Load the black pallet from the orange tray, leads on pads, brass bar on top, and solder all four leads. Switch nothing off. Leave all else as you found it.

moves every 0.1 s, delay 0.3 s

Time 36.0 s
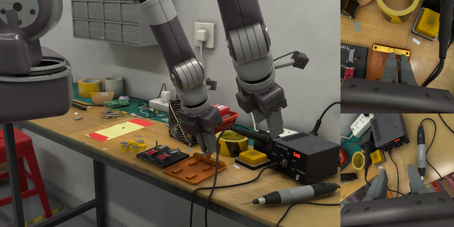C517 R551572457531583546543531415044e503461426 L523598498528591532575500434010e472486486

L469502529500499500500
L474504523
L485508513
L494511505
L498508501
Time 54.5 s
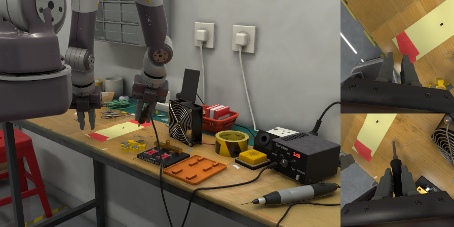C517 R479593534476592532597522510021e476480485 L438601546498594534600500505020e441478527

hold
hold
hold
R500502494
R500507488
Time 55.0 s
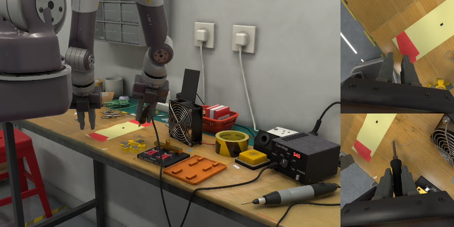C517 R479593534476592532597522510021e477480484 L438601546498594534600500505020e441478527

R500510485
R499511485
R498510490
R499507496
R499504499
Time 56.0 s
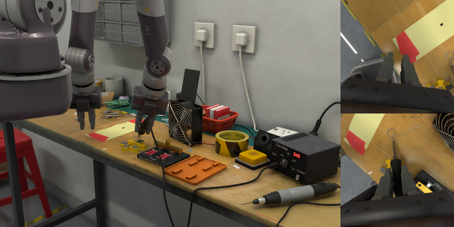C517 R479599529476592532597522510021e478483484 L438601546498594534600500505020e441478527

hold
R499499500
R499499500
R499499500
R499499500
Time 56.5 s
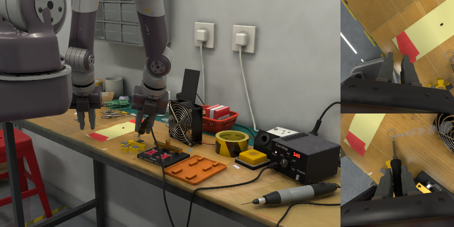C517 R479599529476592532597522510021e478483484 L438601546498594534600500505020e441478527

hold
R499499500
hold
R499499500
hold
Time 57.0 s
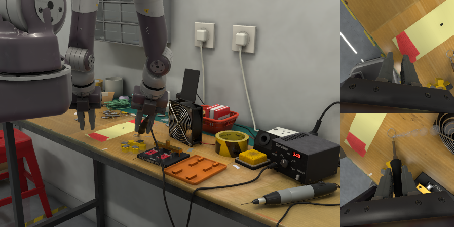C517 R479599530477592532597522510021e478484485 L438601546498594534600500505020e441478527

hold
hold
R500498498
R501497495
R501492493
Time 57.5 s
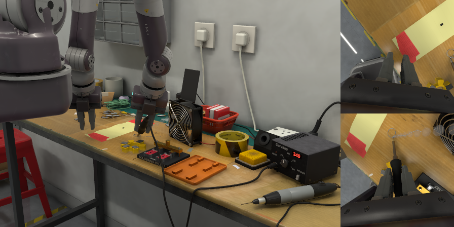C517 R478599530477592532597522510021e478484485 L438601546498594534600500505020e441478527

R502485490
R503477481500501500500
R503475471500503500500
R503483460500506500500
R503492452501508500500e509483478
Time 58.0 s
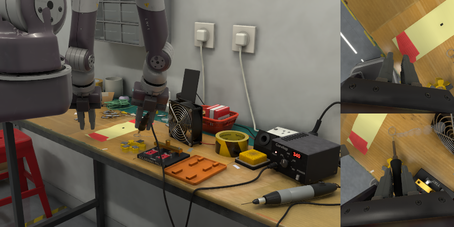C517 R479595527477592532597521509021e478480483 L438601546498594534600500505020e441478527

R503497449501509500500e511488477
R504499450500509500500
R507502454500509500500
R511504461500508500500
R513507473499507500500
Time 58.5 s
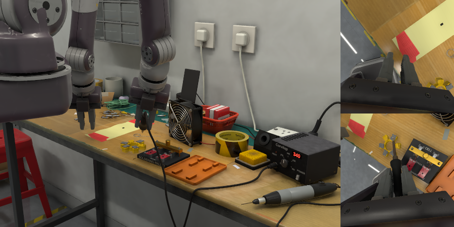C517 R482588502482591537598521495021e483468468 L438601546498594534600500505020e441478527

R512507485499505500500
R508505493
hold
hold
hold
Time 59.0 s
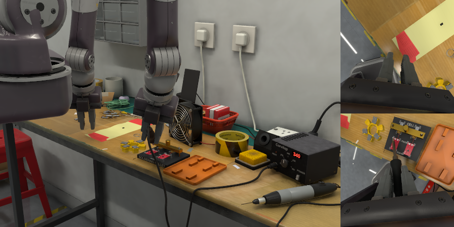C517 R488592489486591539596522485021e489470461 L438601546498594534600500505020e441478527

hold
hold
R499499500
hold
hold
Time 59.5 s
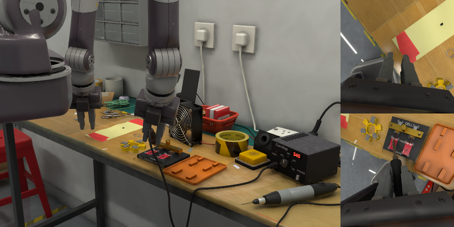C517 R488592489486591539596521485021e489470461 L438601546498594534600500505020e441478527

hold
hold
hold
R498503499
R497506500
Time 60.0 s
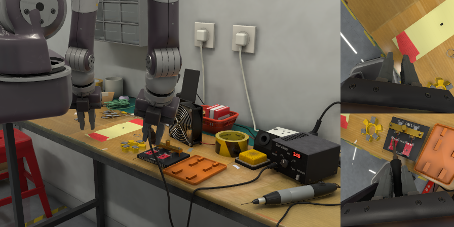C517 R487592490486591539596521485021e489470461 L438601546498594534600500505020e441478527

R498506500
R499504500
R499503499
R499502499
hold
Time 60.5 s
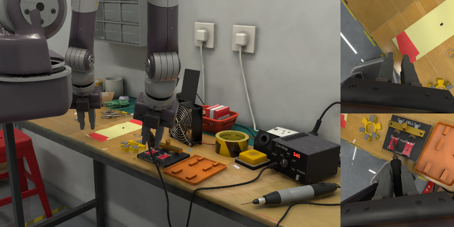C517 R487594490486591539596521485021e489472462 L438601546498594534600500505020e441478527

R499500499
hold
R499500499
hold
R500501499
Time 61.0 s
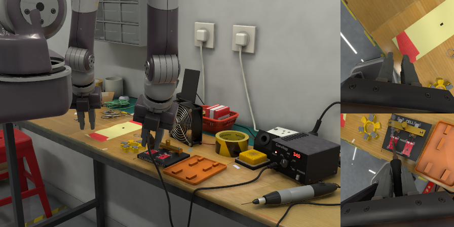C517 R487595490486591539597521485021e489473462 L438601546498594534600500505020e441478527

hold
hold
hold
hold
hold
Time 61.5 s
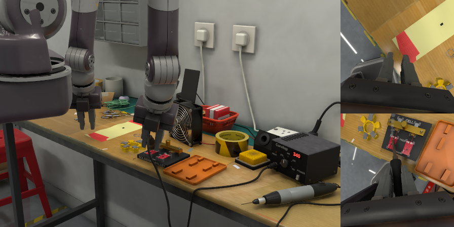C517 R487596490486591539596521485021e490474462 L438601546498594534600500505020e441478527

hold
R499500499
hold
hold
hold
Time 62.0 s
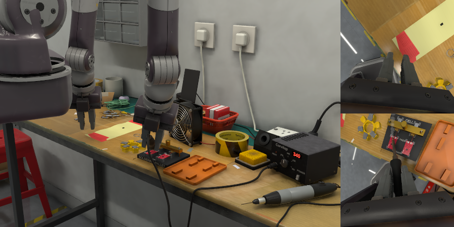C517 R487596490486591539597521485021e490474462 L438601546498594534600500505020e441478527

hold
hold
hold
R499498498
R500496498
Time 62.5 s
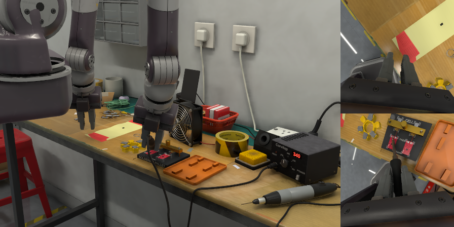C517 R487596490486591539596521485021e490474462 L438601546498594534600500505020e441478527

R502496496
R503498494
R502500496
R501502498
R500502499
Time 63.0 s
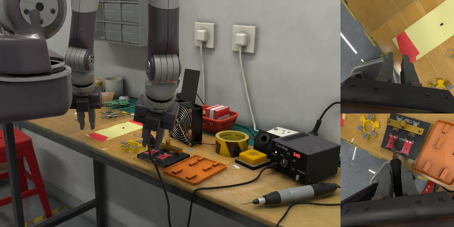C517 R488595488486591539597521485021e490473460 L438601546498594534600500505020e441478527

hold
hold
R499500499
hold
hold
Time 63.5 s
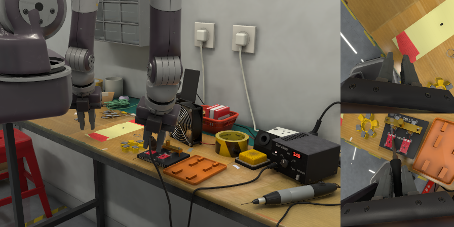C517 R488596488486591539596521485021e491474460 L438601546498594534600500505020e441478527

hold
R499500499
hold
hold
hold
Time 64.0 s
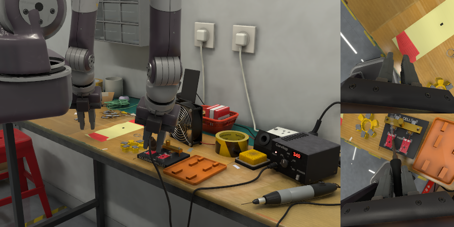C517 R488596488486591539596521485021e491474460 L438601546498594534600500505020e441478527

hold
hold
R499500499
hold
hold
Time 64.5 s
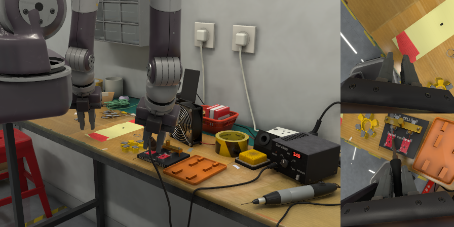C517 R488596488486591539596521485021e491474460 L438601546498594534600500505020e441478527

hold
hold
R500500499
hold
hold
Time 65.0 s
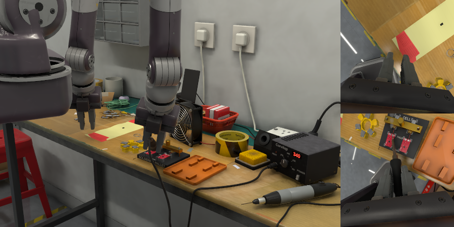C517 R488596488486591539596521485021e491474460 L438601546498594534600500505020e441478527

hold
hold
hold
hold
hold
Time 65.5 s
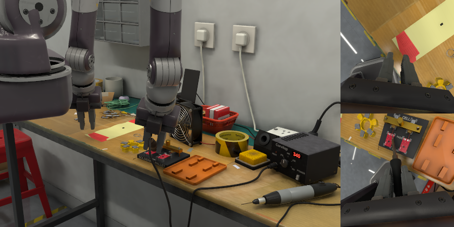C517 R488596487486591539596521485021e491474460 L438601546498594534600500505020e441478527

hold
R496492500
R492485503
R487482514497496501500
R483483527495492501500
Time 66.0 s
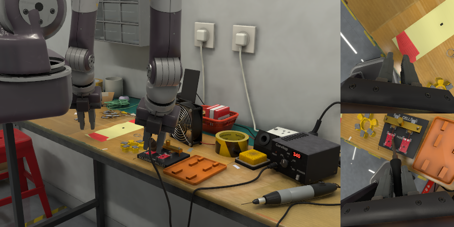C517 R487595488486591539597521485021e490473460 L438601546498594534600500505020e441478527

R485491538496490501500
R490500545498490501500
R495505548499490500500
R497506547500491500500
R496508544501492500500
